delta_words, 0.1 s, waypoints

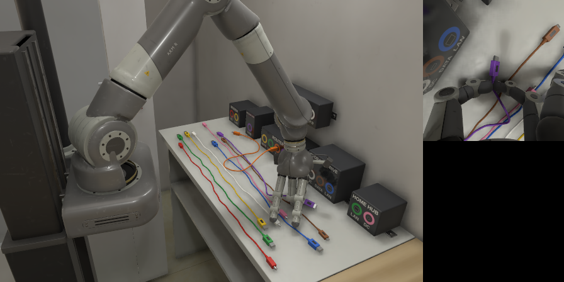R 262 643 816, 14 98 -15, -50 -6 -86, 0, tips 0 -13 156, 30 124 158, 0 6 159, -30 128 153. Camera 648, 0 47 88, 100 0 0

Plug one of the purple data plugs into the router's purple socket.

R right 1 down 1 tipaway 0 open 27t500487503i500502498m500520501r500496504
